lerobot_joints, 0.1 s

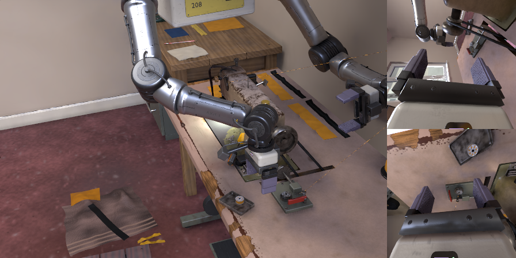R joints 55 15 -70 62 56 -82 -43, 601 -105 875, 0 0 -100, -100 6 0, 84. L joints 22 23 -9 73 104 -90 3, 522 211 955, -1 -99 -17, 0 17 -99, 94. Torso joints 452. Base. Camera 1512 -595 1628, -82 28 -50, 36 93 -7
{"right_j1.pos": 55.4, "right_j2.pos": 15.5, "right_j3.pos": -70.5, "right_j4.pos": 62.2, "right_j5.pos": 56.4, "right_j6.pos": -82.0, "right_j7.pos": -43.4, "right_grip.pos": 90, "left_j1.pos": 21.6, "left_j2.pos": 22.6, "left_j3.pos": -8.5, "left_j4.pos": 72.8, "left_j5.pos": 104.2, "left_j6.pos": -89.9, "left_j7.pos": 2.7, "left_grip.pos": 100, "t1.pos": 452.4, "forward.pos": 0.0, "left.pos": 0.0, "turn_left.pos": 0.0}

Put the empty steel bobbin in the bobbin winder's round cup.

{"done": true}
